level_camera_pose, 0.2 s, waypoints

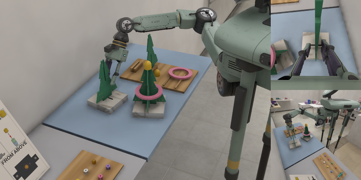R -162 801 1255, -33 82 -47, -82 0 58, 33. Base. Camera 911, -3 57 82, 100 6 0
R460700564467582453418500558033 B500500500

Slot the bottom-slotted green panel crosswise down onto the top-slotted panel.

R460700564467582453418500558034
